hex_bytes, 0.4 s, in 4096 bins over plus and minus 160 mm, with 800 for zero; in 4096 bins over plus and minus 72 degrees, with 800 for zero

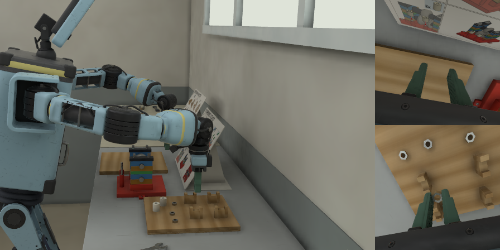R 47 534 1448, 0 100 -2, -4 2 100, 16. L -81 548 2024, 1 100 0, 14 0 -99, 35. Base. Camera 648, 1 22 98, 100 -3 0

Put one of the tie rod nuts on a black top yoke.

AC9BF96818077F65BBE93800800800800800800AD6800800800
